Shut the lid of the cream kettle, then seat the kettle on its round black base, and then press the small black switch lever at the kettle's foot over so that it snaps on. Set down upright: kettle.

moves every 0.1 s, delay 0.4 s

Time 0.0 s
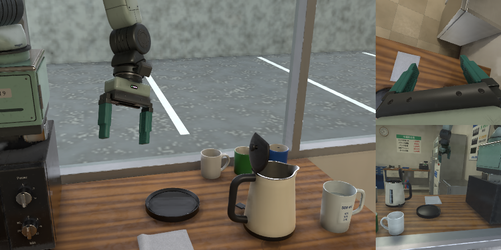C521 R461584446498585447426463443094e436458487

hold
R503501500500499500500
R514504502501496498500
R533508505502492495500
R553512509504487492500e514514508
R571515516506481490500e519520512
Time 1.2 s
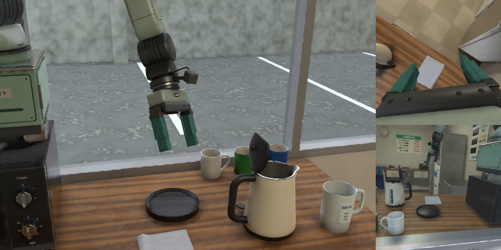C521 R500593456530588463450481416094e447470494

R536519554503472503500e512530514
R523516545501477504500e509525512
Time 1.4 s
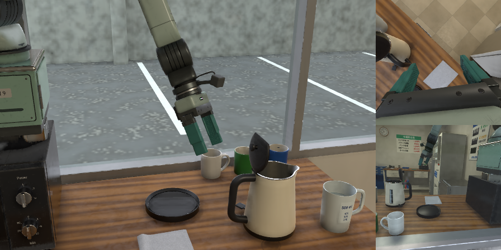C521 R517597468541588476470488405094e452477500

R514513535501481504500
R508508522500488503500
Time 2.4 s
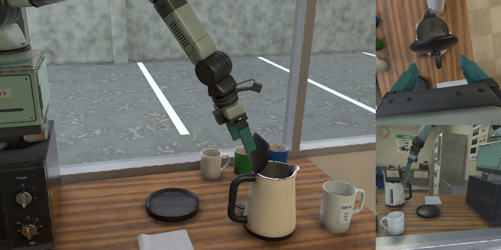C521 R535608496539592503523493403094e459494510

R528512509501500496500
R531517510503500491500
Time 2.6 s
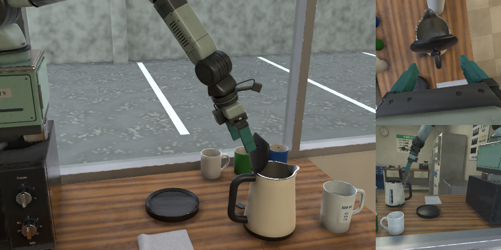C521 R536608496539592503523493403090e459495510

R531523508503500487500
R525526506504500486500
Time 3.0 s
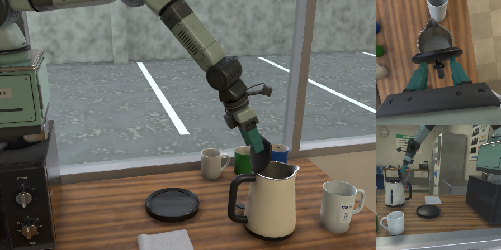C521 R547613500545589505523494403050e461507512

R503516501502500490500
R501505499502500493500
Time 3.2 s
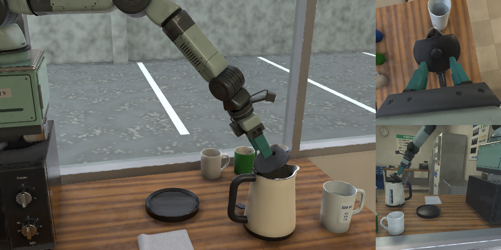C521 R553619502553584507523494403050e461515507

R495493498501500499500
R486485495500500505500
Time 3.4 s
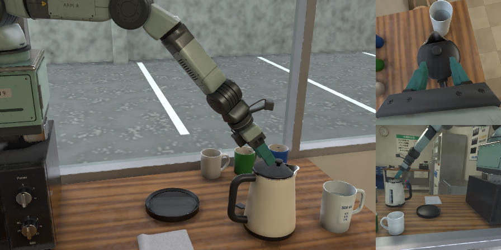C521 R554624502561579509522494403050e460520496

R474488495499499512500
R466497491499499515500
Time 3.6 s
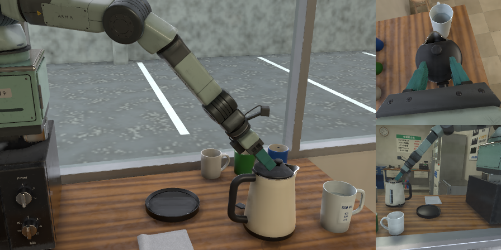C521 R554626502564576510522494403050e459524488

R464506490499499516500
R466516489498500515500
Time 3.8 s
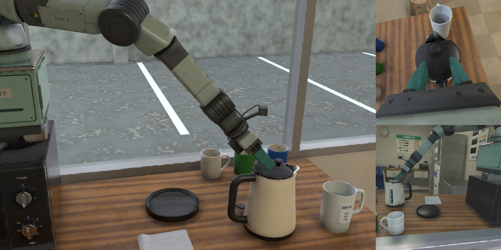C521 R552622501562578510522495403050e459518487

R474518493498500512500
R483516496499500508500
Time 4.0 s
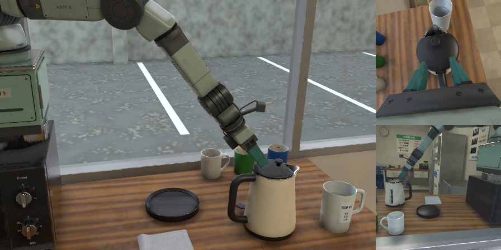C521 R545622500554584510523496403050e460511494

R492509498
R497503499
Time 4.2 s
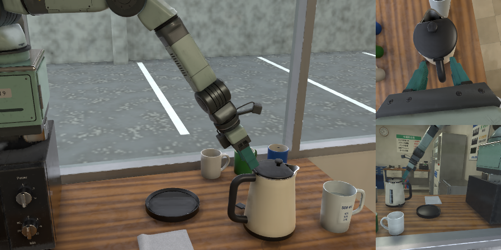C521 R538625498545589509524498403050e461509501

hold
hold
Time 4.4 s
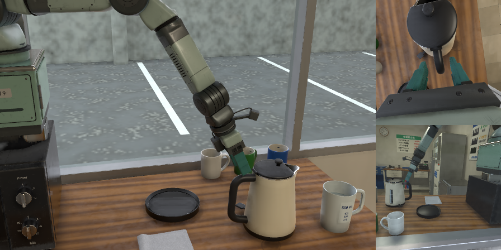C521 R534628497539592509524499403050e461511504

R504511501
R508522502
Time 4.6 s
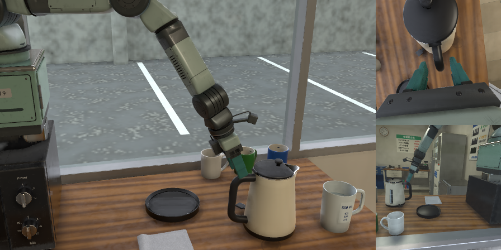C521 R533629496538592509524499403050e461511504

R511532503
R514536503
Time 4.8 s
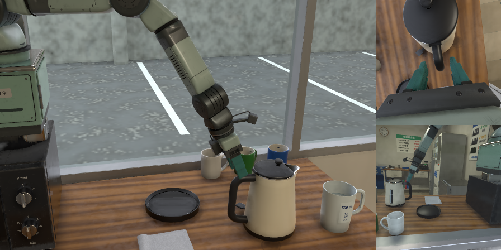C521 R533629496538592508524499403050e461511504

R513533503
R511523503
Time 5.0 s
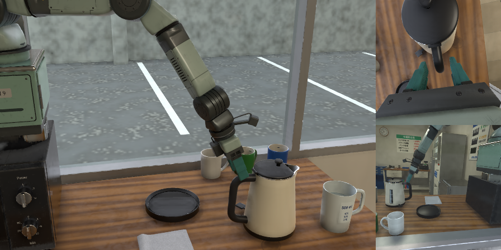C521 R535633497538592509524499403050e461517505

R508514502
R504507502500500500500
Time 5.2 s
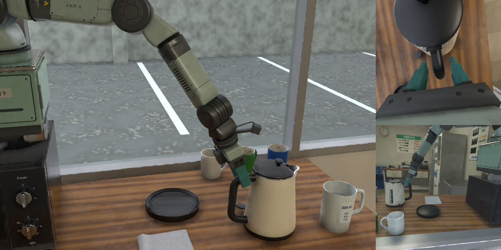C521 R538641497538592508524499403050e461528507

R502503501
hold
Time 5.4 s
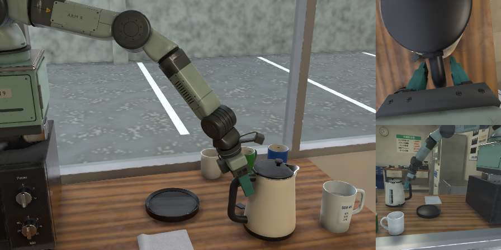C521 R540646498538592508524499403050e459537508

hold
R500500500500500500460
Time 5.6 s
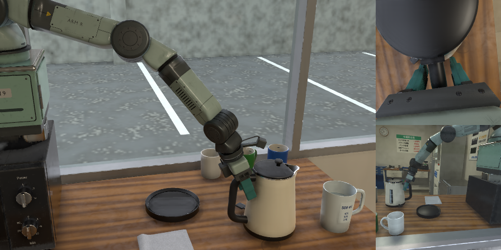C521 R541648498538592508524499403050e458541508

R500500500500500500460
R500500500500500500460
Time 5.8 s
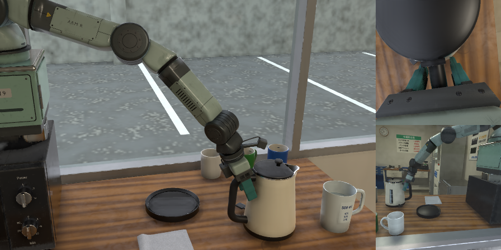C521 R541648498538592508524499403050e458541508

R500500500500500500460
R500500500500500500471
hold
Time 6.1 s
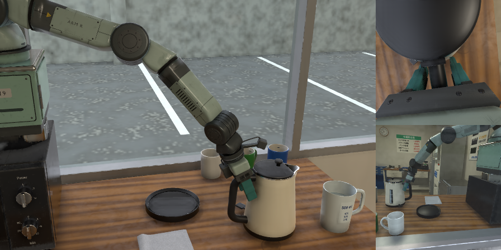C521 R541648498538592508524499403050e458541508

R501499500
R501493500
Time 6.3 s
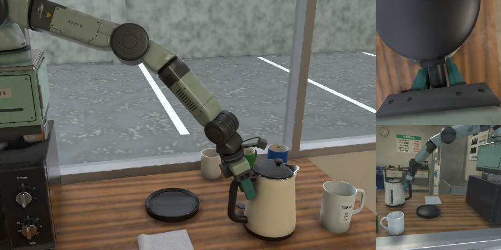C521 R541648498538592508524499403028e458541508

R501486500
R502477500
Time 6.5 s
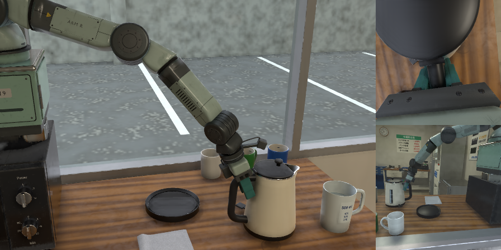C521 R541648498538592508524499403028e458541508

R505472501
R506470500
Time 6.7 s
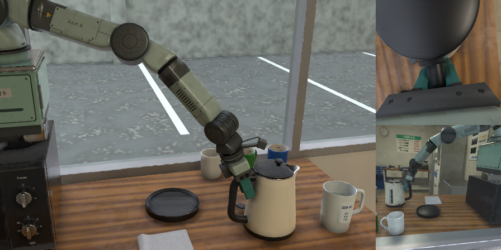C521 R541648498538592508524499403028e458541508

R504476500
R504485500
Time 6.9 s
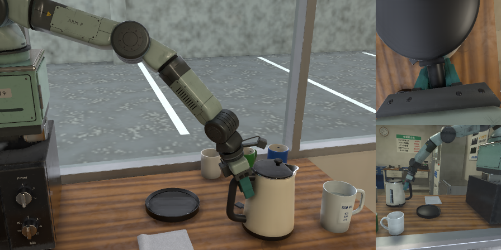C521 R539646498534594508524499403028e459537510

R504493501
hold
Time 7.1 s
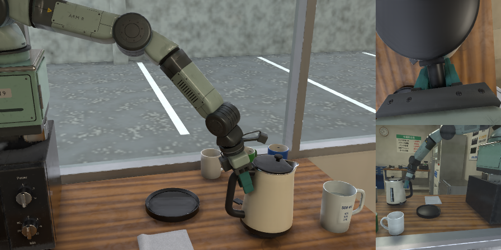C521 R540641498535593508524499403028e460531510

R504495499501500495500
hold
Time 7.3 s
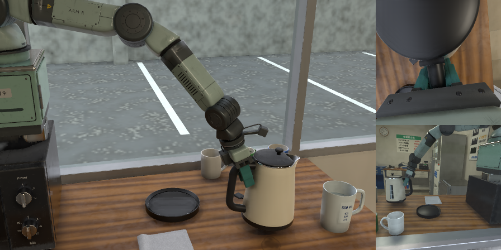C521 R540637498535593508524499403028e461528511

hold
R493495503501500496500e501488493
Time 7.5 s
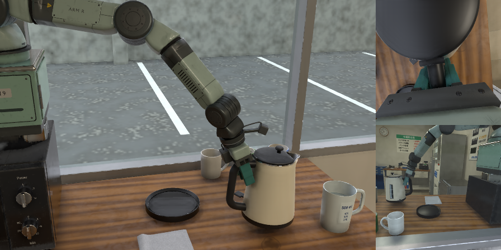C521 R540637498535593508524499403028e461528511

R484494506501500495500e502475489
R471493509e501465481
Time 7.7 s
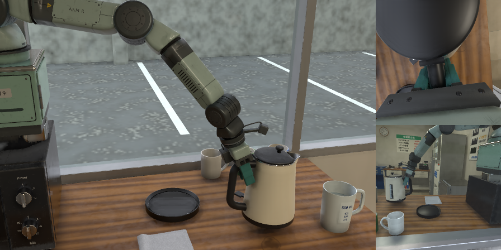C521 R540637498536593508524499403028e461527510

R462492512e499463466
R455493516e494468444
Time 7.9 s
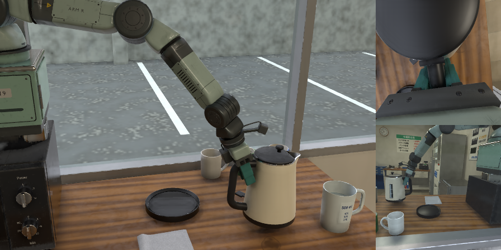C521 R540637498536593508524499403028e461526510

R453492517e488480427
R454492518e484493423
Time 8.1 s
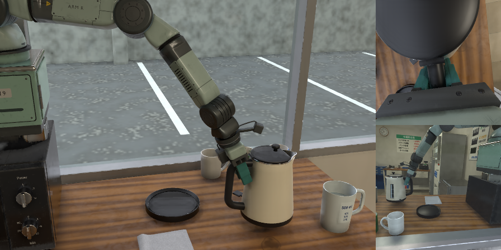C521 R535637500539592508524498403028e462518509

R456489523e480503419
R452487527e478508425
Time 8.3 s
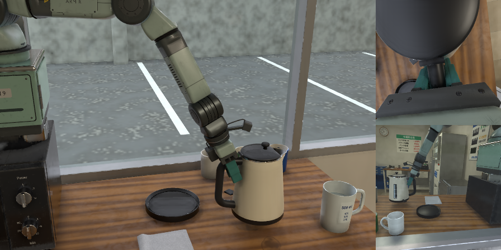C521 R526636502539592507523497403028e461511501

R451491524e483510453
R452498518e489512473
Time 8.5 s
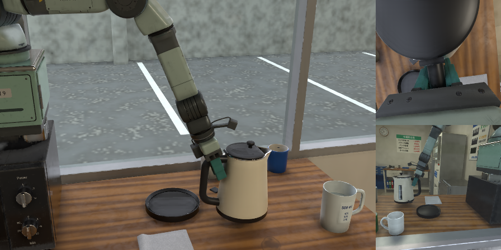C521 R516637504534594506524497403028e459508492

R453498519502499498500e490516478
R452499519e491519479
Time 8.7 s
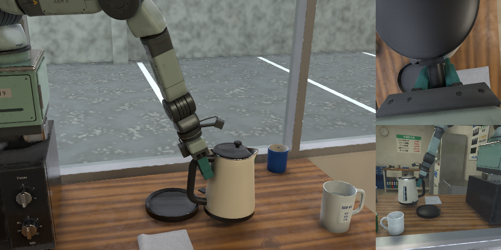C521 R506635509540592506524496403028e455509476

R452500518e493520486
R458502516e495521491
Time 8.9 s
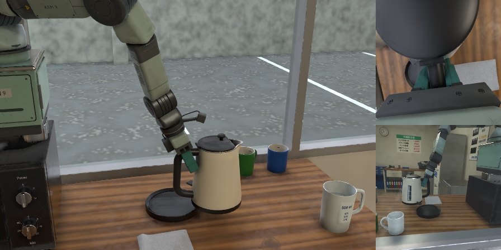C521 R495634513539592507524498403028e453510471

R463505514e496525493
R474508510e496524495
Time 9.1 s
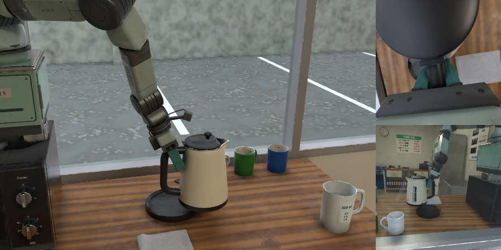C521 R485634517540591508524498403028e451514467

R487509505e497520497
R496506501e497514497
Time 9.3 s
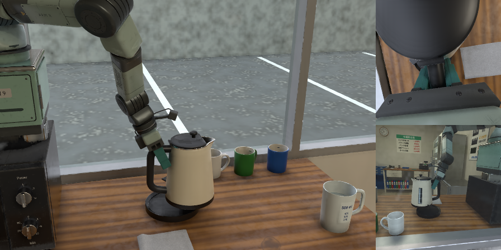C521 R475635520539592508524498403028e450517466

Re498508497
R500496500e498504496
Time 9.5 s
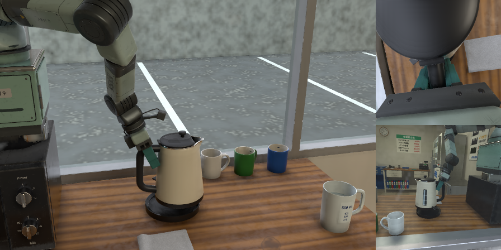C521 R468637523539592508524499403028e450522465

Re498503496
Re498504496
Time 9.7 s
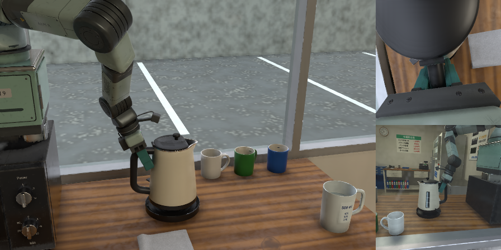C521 R466640524538592509524499403028e450525466

Re497504496
R501496500501500496500e497504496
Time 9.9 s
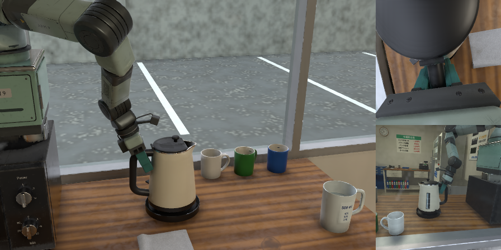C521 R465640524538592509525499403028e450525466

Re498503496
R501495500e498503496
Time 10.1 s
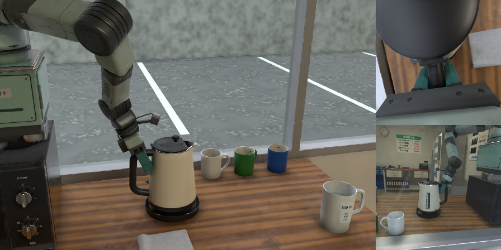C521 R466640524538592509525499403028e450525466

Re498502496
Re497503495
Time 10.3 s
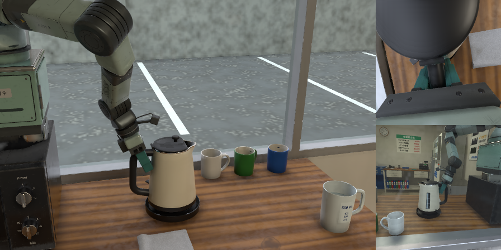C521 R465640524538592509525499403028e450525466

Re497504495
Re497504496
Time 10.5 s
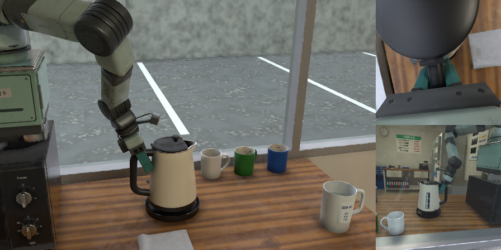C521 R466640524539592509524499403028e450525466

Re497503496
R501498500e497506496
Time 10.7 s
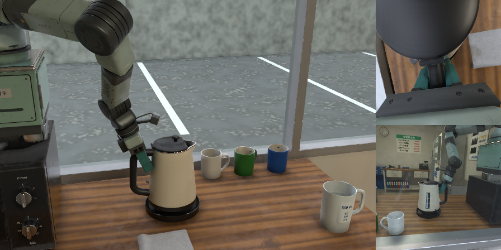C521 R466640524539592509525499403028e450525466

R500503500e497510496
R499505500e497512496
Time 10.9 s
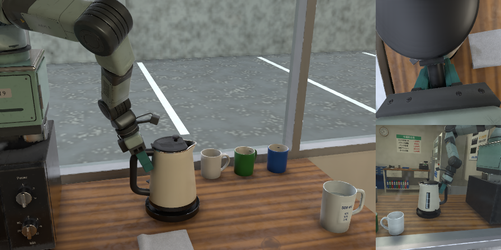C521 R466640524539592509524499403028e450525466

R499504500e497511497
R501502500e497509496
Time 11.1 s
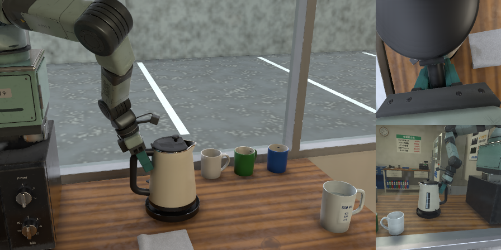C521 R466640524539592509525499403028e450525466

R501501500e497508496
R501500500e497506496
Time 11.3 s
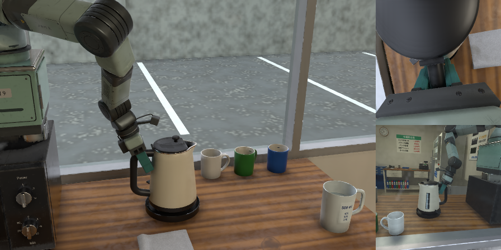C521 R466642524539592509524499403028e450527466

Re497506496
Re497506496
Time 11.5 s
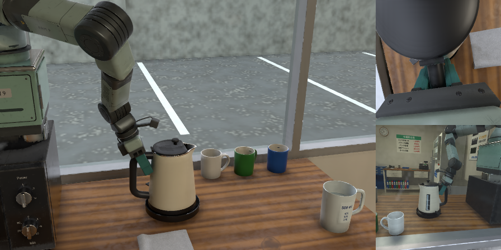C521 R465644524539592509525499403028e450528466

Re497506497
Re498506497
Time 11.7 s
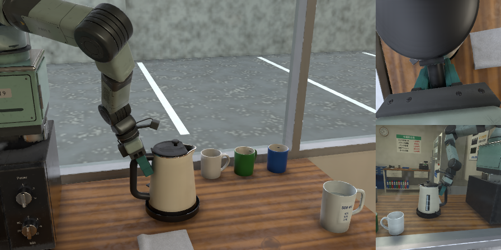C521 R466644524539592509524499403028e450528466

Re498506497
Re497506497
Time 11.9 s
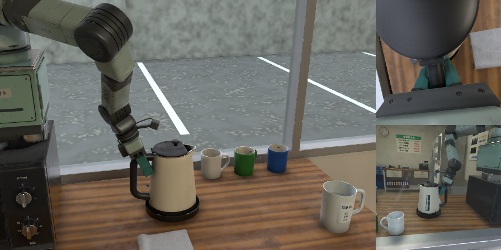C521 R466644524539592509525499403028e450528466

R499496500
hold
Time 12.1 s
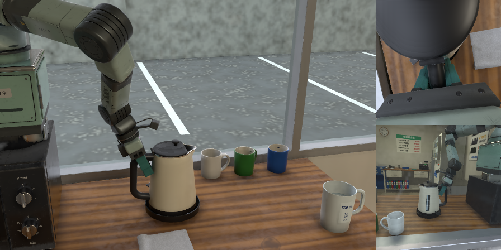C521 R466644524539592509524499403028e450528466

hold
hold
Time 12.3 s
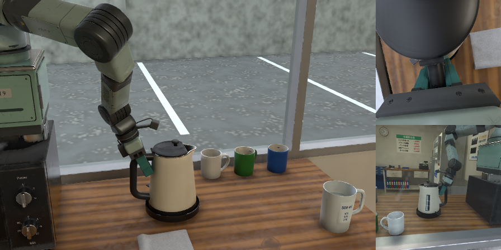C521 R466644524539592509524499403028e449528466

R499496500
hold
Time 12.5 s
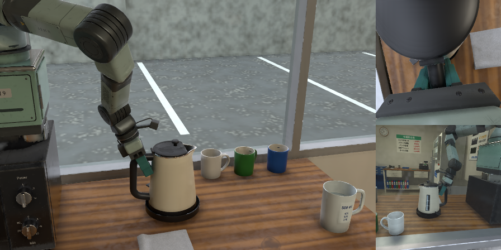C521 R465644524539592509524499403028e449528466

hold
hold
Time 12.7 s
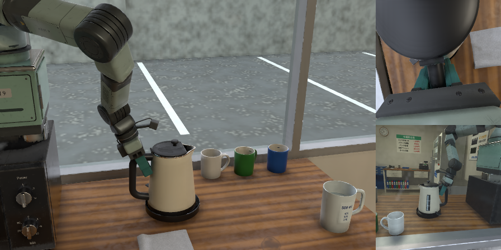C521 R465644524539592509524499403028e450528466

hold
R502500500500500500522
